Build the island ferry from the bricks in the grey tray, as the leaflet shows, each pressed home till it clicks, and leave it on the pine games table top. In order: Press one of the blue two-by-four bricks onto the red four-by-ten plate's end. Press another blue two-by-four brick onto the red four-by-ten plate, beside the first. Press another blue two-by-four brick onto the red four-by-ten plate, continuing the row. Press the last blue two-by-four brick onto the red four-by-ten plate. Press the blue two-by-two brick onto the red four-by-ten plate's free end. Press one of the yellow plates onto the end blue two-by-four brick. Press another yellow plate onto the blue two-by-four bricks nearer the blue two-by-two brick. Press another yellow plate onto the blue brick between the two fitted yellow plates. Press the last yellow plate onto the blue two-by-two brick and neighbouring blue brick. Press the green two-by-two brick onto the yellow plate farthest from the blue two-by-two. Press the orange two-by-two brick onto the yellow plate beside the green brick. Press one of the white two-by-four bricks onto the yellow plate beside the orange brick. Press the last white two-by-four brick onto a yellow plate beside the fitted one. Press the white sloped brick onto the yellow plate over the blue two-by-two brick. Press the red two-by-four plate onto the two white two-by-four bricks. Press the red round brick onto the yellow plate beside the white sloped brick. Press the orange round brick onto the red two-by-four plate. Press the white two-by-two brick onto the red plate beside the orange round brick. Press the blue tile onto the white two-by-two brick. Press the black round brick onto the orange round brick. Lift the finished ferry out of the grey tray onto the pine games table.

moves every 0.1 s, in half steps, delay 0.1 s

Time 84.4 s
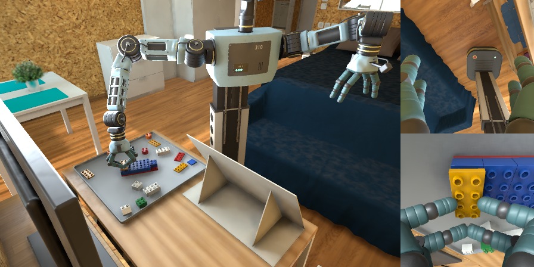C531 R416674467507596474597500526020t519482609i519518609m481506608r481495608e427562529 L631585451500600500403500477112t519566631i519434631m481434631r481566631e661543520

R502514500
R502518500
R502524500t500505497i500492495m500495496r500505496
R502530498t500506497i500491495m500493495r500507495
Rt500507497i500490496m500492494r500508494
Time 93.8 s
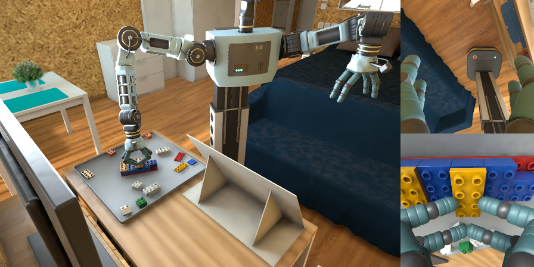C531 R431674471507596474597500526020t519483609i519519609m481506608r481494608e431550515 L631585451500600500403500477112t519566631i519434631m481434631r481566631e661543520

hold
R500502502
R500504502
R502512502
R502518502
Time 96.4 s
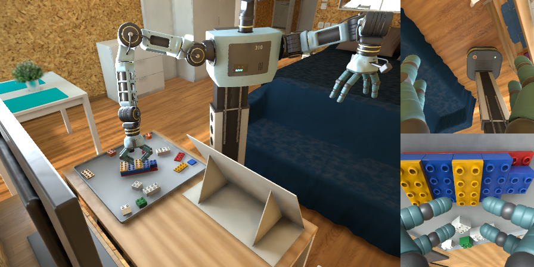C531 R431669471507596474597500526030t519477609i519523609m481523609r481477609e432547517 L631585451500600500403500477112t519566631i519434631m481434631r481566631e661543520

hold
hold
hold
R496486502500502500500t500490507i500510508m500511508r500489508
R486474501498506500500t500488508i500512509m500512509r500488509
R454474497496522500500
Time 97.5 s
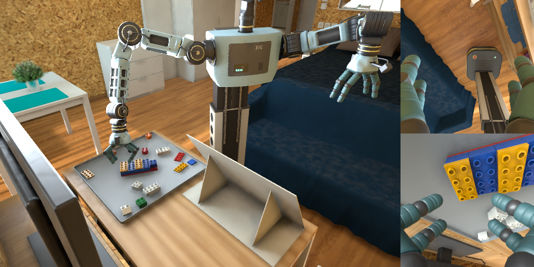C531 R409665468498595468600500491053t519465617i519535618m481534618r481465618e430550522 L631585451500600500403500477112t519566631i519434631m481434631r481566631e661543520

R349496487490572505500
R357496488490568507500
R377502491492560508500
R399508494494550508500
R430514498496536506500
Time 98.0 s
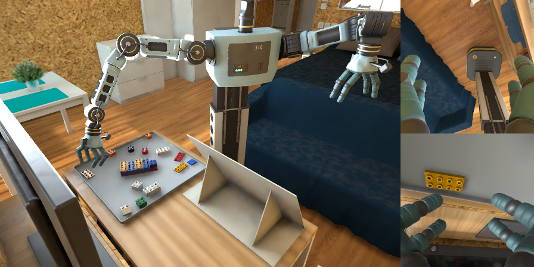C531 R379666464479592468583499445053t519465617i519535618m481535618r481465618e429560517 L631585451500600500403500477112t519566631i519434631m481434631r481566631e661543520

R456514501496524504500
R478510503
hold
hold
hold
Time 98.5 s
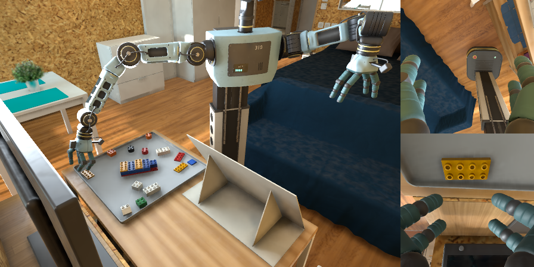C531 R371668464473591469575500434053t519465617i519535618m481535618r481465618e429565515 L631585451500600500403500477112t519566631i519434631m481434631r481566631e661543520

hold
R502510502
R502524502
R502542504
R502552504
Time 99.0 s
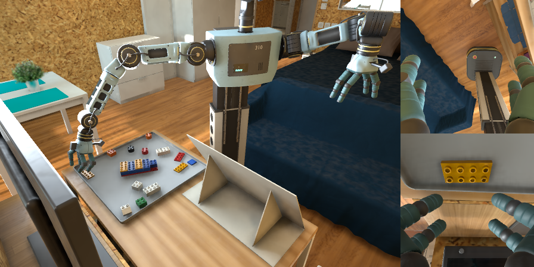C531 R371672464473591469575500434053t519465617i519535618m481535618r481465618e429568515 L631585451500600500403500477112t519566631i519434631m481434631r481566631e661543520

R502548504500500502500
R502536504
hold
R500506504
hold
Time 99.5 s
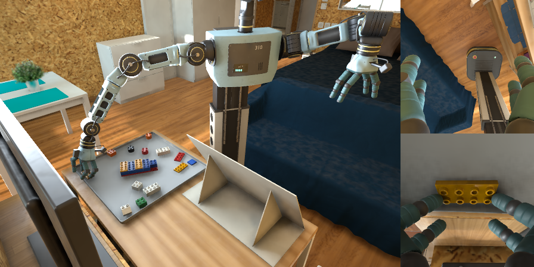C531 R371679464473591470575500434053t519465617i519535618m481535618r481465618e430575514 L631585451500600500403500477112t519566631i519434631m481434631r481566631e661543520

Rt500499501
hold
Rt500507494m500492494r500508494
Rt500501500m500489492r500511491
Rt500499501m500490492r500510492
Rt500503500i500492498m500497501r500502501
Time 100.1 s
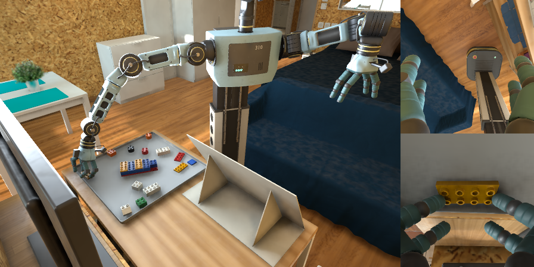C531 R371679464473591470575500434052t519467616i519535618m481526611r481474611e430575514 L631585451500600500403500477112t519566631i519434631m481434631r481566631e661543520

R500500502500500500500
Rt500508495i500490496m500499501r500501501
Ri500492496m500497498r500503498
Rt500507496i500492497m500496498r500504498
R502498502i500490496m500497498r500504498
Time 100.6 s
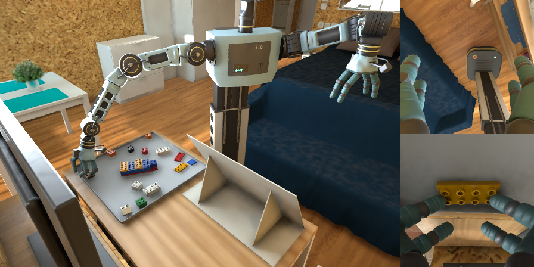C531 R371679464473591470575500434047t519470614i519533616m481523612r481476612e430575514 L630585451500600500403500477112t519566631i519434631m481434631r481566631e661543520

R502488502t500507497i500489496m500497499
R502470502500498500500i500488496m500497499r500503499
R508442504500492500500t500508497i500487495m500497499r500503499
R516420505500480500500t500508496i500485494r500503499
R536424506500456500500t500509496m500497499r500503499e496424534
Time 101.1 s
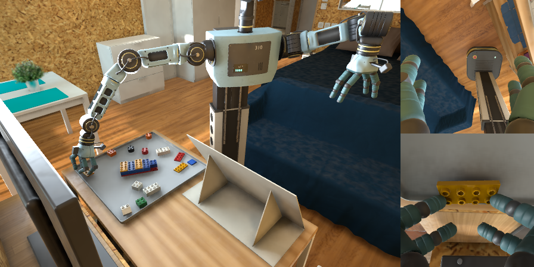C531 R372672464474591469578501437046t519470614i519533616m481519610r481480610e429567515 L630585451500600500403500477112t519566631i519434631m481434631r481566631e661543520

R554442507500432500500i500484493m500497499e493448547
R567468508500414498500t500510496i500483493r500503499
R571486510500408498500t500511495i500482492m500498498
R575496510500406498500
R575498510500406498500t500512495i500480491m500497499r500502499
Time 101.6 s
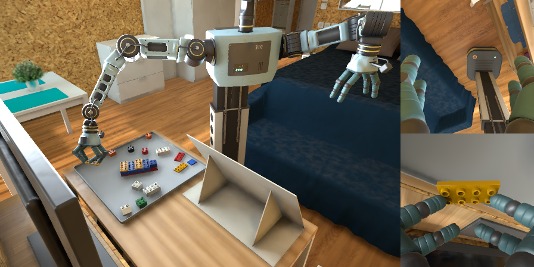C531 R385664465495592460600501490046t519470614i519533616m481516608r481484609e428560524 L630585452500600500403500477112t519566631i519434631m481434631r481566631e661543520

R575498512500406498500
R575498512500406498500t500513494i500478490m500497499r500503498
R575498514498406498500
R575498516498404498500t500514494i500477489m500498499r500503499
R573498518500404498500t500514493i500476488m500498499r500502499
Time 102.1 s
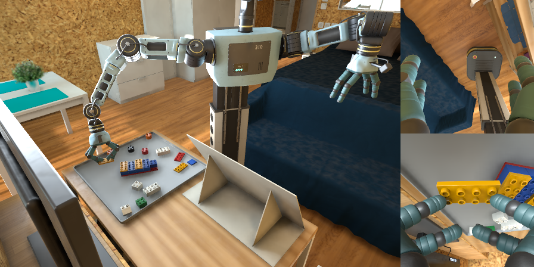C531 R402664468522592466583501556046t519470614i519533616m481513607r481487607e427561527 L631585451500600500403500477112t519566631i519434631m481434631r481566631e661543520

R573498518500406498500
R571498518500406498500t500515493i500474487m500498499r500502499
R569500520500406500500
R567500520500406500500t500516492i500473485m500498498r500503499
R565502520502408500500
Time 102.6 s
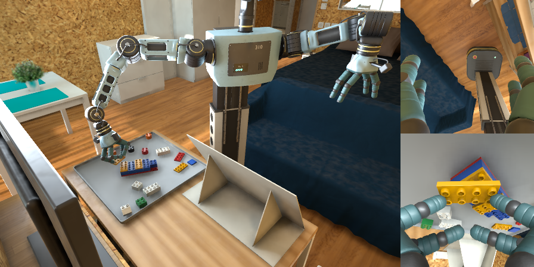C531 R417664472539592489526501597046t519470614i519533616m481511606r481489606e428561525 L631585451500600500403500477112t519566631i519434631m481434631r481566631e661543520

R559504519502418498500t500517492i500471484m500498499r500502499
R551510515502428498500t500518491i500471483m500498499r500502499
R537510512500448498500r500501499
R525510509500466500500t500517491i500472484m500500501
R512504505500482500500t500517492m500501501r500499501
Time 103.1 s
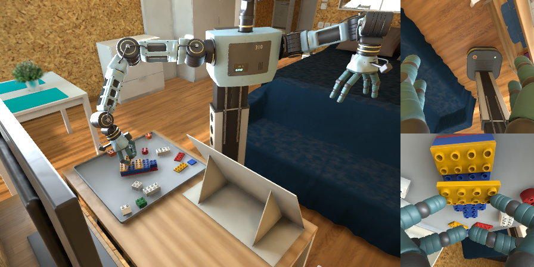C531 R427666475540591509477500597046t519470614i519533616m481509605r481492605e428563521 L631585451500600500403500477112t519566631i519434631m481434631r481566631e661543520

R506502504t500513494i500478489m500505503r500495503
Rt500509497i500484493m500510505r500490506
Rt500507498i500485494m500510505r500489505
Rt500508497i500485493m500506502r500493502
Rt500509497i500483493m500501500r500499500
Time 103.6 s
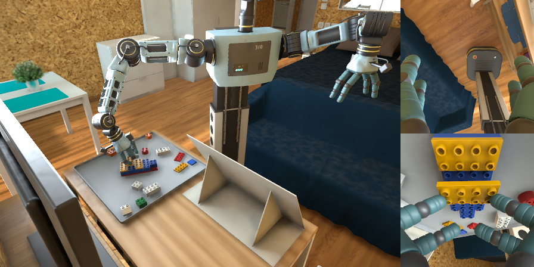C531 R428667476539591511474500596046t519470614i519532616m481518610r481481610e428564521 L631585451500600500403500477112t519566631i519434631m481434631r481566631e661543520

R502506502502500496500t500510496m500498499r500502499
R502512500504500494500t500512495i500480490m500496497r500505497
R502518500504500494500t500511495i500481491m500497498r500503498
R502518500t500509496i500483492m500501500r500499500
R502512502
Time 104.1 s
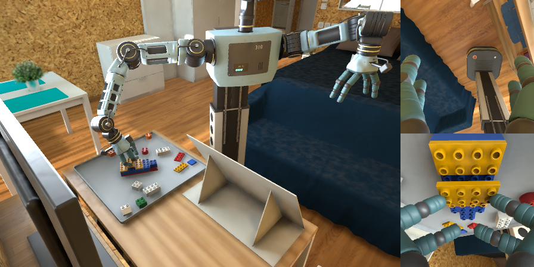C531 R428670475543590513474499596046t519470614i519532616m481515608r481484608e428567518 L631585451500600500403500477112t519566631i519434631m481434631r481566631e661543520

hold
hold
hold
Rt500511495i500480490m500497499r500503499
R502500502t500514494i500476488m500494497r500506497
R502502502502500500500t500516492i500474485m500492495r500508495
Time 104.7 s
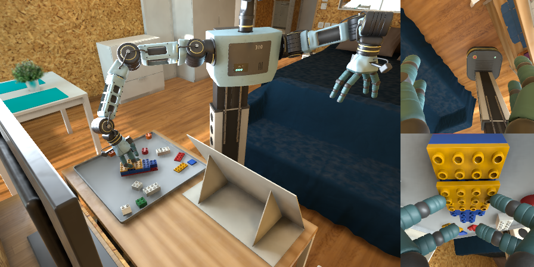C531 R428670475542590513474499596046t519470614i519532616m481516608r481484609e428567518 L631585451500600500403500477112t519566631i519434631m481434631r481566631e661543520

R502504502502500498500t500512495i500479490m500499500r500501500
R502506502t500509496i500483492m500505503r500495503
R500508502r500493504
R500512502r500496502
R502518504
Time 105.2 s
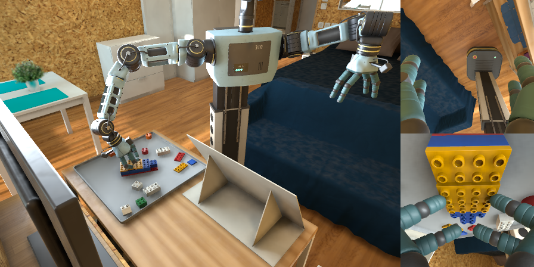C531 R428672475543589513474498597046t519470614i519532616m481516609r481483609e429569517 L631585451500600500403500477112t519566631i519434631m481434631r481566631e661543520

R502524504t500511496i500480491m500498499r500503499
R502528504t500513494i500477488m500495497r500505497
R502526502t500516492i500476489m500493496r500507496
Rt500518490i500473486m500493495r500507495
Rt500520489i500471484m500493496r500506496
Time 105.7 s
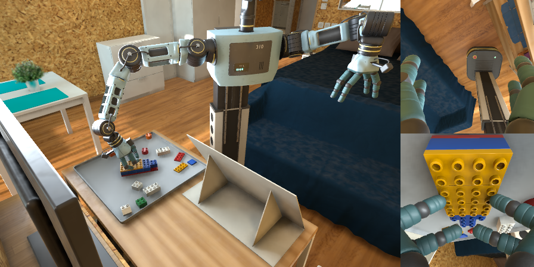C531 R428673475542590513474498597046t519470614i519532616m481512606r481488606e429569516 L632585452500600500403500477112t519566631i519434631m481434631r481566631e661543520

Ri500470483
Rm500499500r500502500
R502522504t500515492i500477489m500501501r500500501
R500514504t500505498i500491498
R500504502t500498502i500502502m500501500r500498500
R500500502t500494504i500505504m500503500r500496500
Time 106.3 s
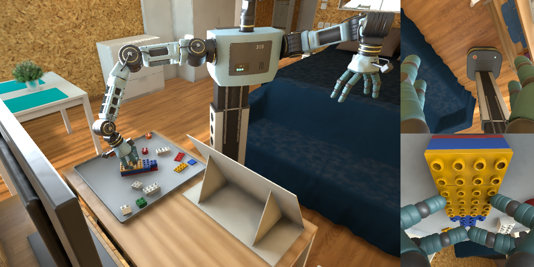C531 R428673475541590513474498596046t519470614i519533616m481508604r481492605e429569516 L632585452500600500403500477112t519566631i519434631m481434631r481566631e661543520

R500498502t500491507i500508508m500505500r500494500
R500496504t500484515i500514515m500523514r500477514
R502494504t500488514i500516515m500525521r500475520
R504492504t500497508i500515512m500521517
R502484502t500504498i500508505m500516510r500484510
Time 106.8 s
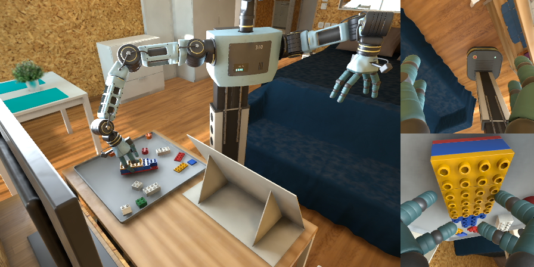C531 R428672475542589514474498596077t519453630i519546630m481529620r481471620e429568517 L631585452500600500403500477112t519566631i519434631m481434631r481566631e661543520

R500474502i500498500m500510505
R502470502i500492495
R502478504i500492494
hold
R500496502i500498497
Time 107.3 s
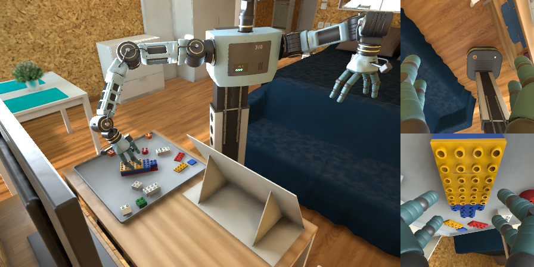C531 R428667475543589513474498597068t519458627i519543629m481542627r481459626e428566519 L631585452500600500403500477112t519566631i519434631m481434631r481566631e661543520

hold
hold
R506486502500498500500t500504495i500494492m500494492r500506493e499496510
R516476503498494502500t500515485i500486485m500486485r500514485e497490518
R547476507498484504500i500487486m500487486r500513486e497482524
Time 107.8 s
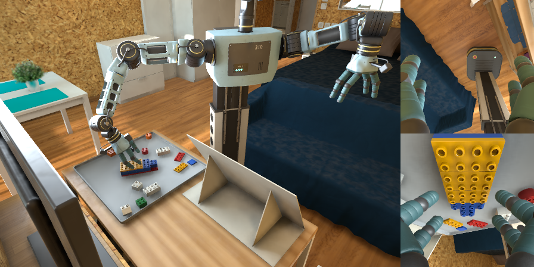C531 R428666475543589514473498596060t519461624i519538623m481538623r481462623e428565520 L630585451500600500403500477112t519566631i519434631m481434631r481566631e661543520

R579484511496474506500t500510489i500490489m500490489r500509489
R611492514494464508500t500503497i500498498m500498498r500502498
R631496514495456510500t500504498i500493497m500493497r500507497
R639498516493452510500t500502498i500498498m500498498r500503498
R641498516491450511500r500501498
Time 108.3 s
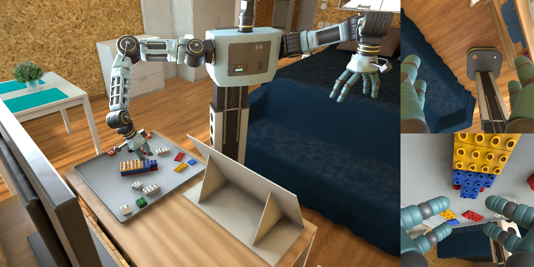C531 R448664478533592520451499587033t519476611i519525611m481525611r481476611e428561523 L631585451500600500403500477112t519566631i519434631m481434631r481566631e661543520

R639500516490452509500t500501499i500499499m500499499r500501499
R631504516490454509500i500499499m500499499
R611516514490462507500
R587530511492470504500
R557534509496482502500
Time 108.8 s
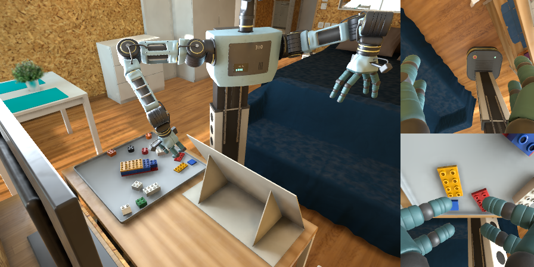C531 R477666481518596522424499565030t519477609i519523609m481523609r481477610e429567516 L631585451500600500403500477112t519566631i519434631m481434631r481566631e661543520

R534528506498488500500
R514516503
R506508504
R500502502498500500500
hold
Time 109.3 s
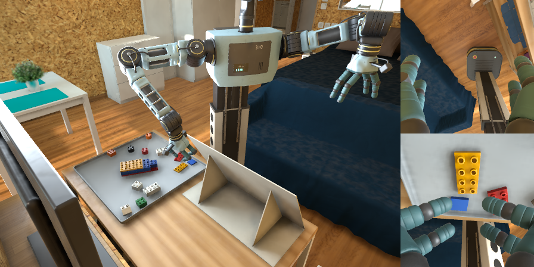C531 R481670481517596522421500561030t519477609i519523609m481523609r481477610e430571513 L631585451500600500403500477112t519566631i519434631m481434631r481566631e661543520

R500498502
R500500502
R500510502
R500524502
R500542502
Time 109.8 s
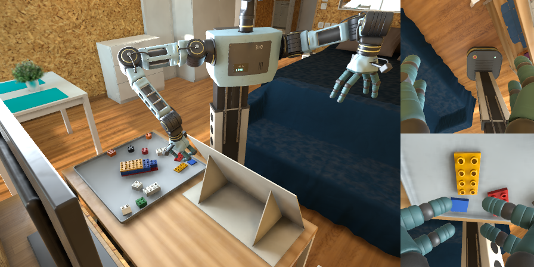C531 R481673481517596522421500561030t519477609i519523609m481523609r481477610e430571512 L631585451500600500403500477112t519566631i519434631m481434631r481566631e661543520

R500554502
R498550502
R498538502
R500520502
hold
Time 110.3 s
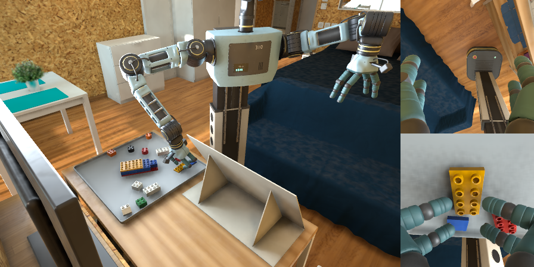C531 R480681481517596522421500561030t519477609i519523609m481523609r481477610e431577509 L631585451500600500403500477112t519566631i519434631m481434631r481566631e661543520

hold
hold
Rt500505500i500495500m500495500r500505500
hold
Rt500505500i500495500m500495500r500505500
Rt500505500i500495500m500495500r500505500
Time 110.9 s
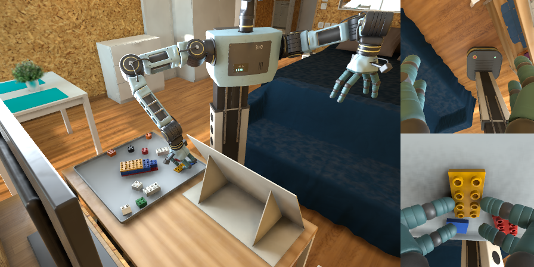C531 R481682481517596522421500561022t519481609i519519609m481519609r481481609e431577509 L631585451500600500403500477112t519566631i519434631m481434631r481566631e661543520

Rt500500499i500495500m500495500r500505500
Rt500499500i500500499m500495500r500505500
Ri500500499m500495500r500505499
Rm500495500r500505500
Rm500495500r500505500
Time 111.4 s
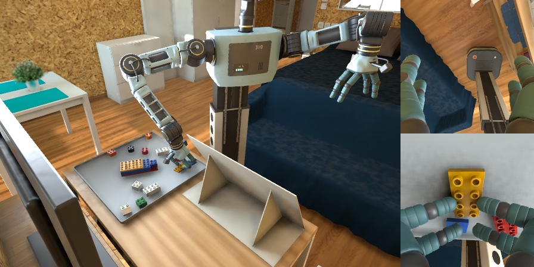C531 R481681481517596522421500561020t519482609i519518609m481512609r481489609e431577509 L631585451500600500403500477112t519566631i519434631m481434631r481566631e661543520

Rm500495500r500505500
Rm500495500r500505500
Rm500497500r500502500
Rt500504498i500494498m500496497r500504497
Rt500507496i500489494m500492493r500508493
Rt500509495i500488493m500491492r500510492
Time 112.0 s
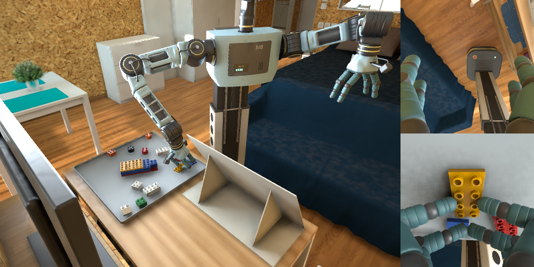C531 R481681481517596522421500561020t519482609i519518609m481506608r481495608e431577509 L631585451500600500403500477112t519566631i519434631m481434631r481566631e661543520

Ri500487492r500509492
R500498502
R500486502
R498468502500502500500
R490438503500506500500
R476418501500514500500
R440426501500534500500t500509494i500486490m500491492r500509492
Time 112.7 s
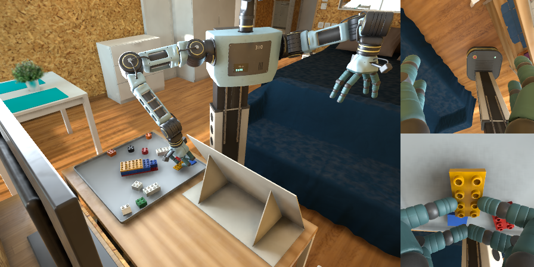C531 R479675481517596521422500562019t519482609i519518609m481506607r481495608e430571513 L631585451500600500403500477112t519566631i519434631m481434631r481566631e661543520

R404452504500554500500e488430565
R380478503500568500500e492444567
R376492503500570498500m500491493
R390502502500562500500
R408508501500550500500
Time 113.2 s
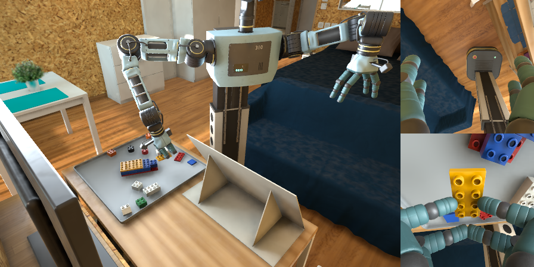C531 R458667481525596512454500589019t519482609i519518609m481505607r481495607e428559526 L631585452500600500403500477112t519566631i519434631m481434631r481566631e661543520

R436512502500534502500
R460512500500522502500
R480508503
hold
hold
